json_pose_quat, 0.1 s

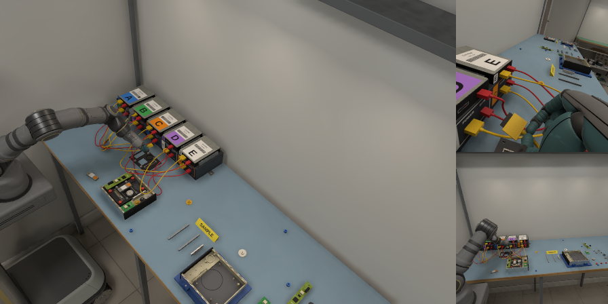R 549 -182 92, 50 -9 -86, -18 -98 0, 0, tips 15 30 91, 16 42 92, 5 37 54. Base. Camera -65 -1083 1203, 55 43 -72, 68 -72 10
{"arm": {"position": [0.549, -0.182, 0.092], "rotation": [0.024, 0.960, -0.086, 0.265], "gripper": 0.000, "thumb": [0.015, 0.030, 0.091], "index": [0.016, 0.042, 0.092], "middle": [0.005, 0.037, 0.054]}, "base": [0.000, 0.000, 0.000]}

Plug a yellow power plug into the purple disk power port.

{"arm": {"position": [0.550, -0.182, 0.091], "thumb": [0.015, 0.034, 0.089], "index": [0.017, 0.037, 0.088], "middle": [0.005, 0.038, 0.054]}}
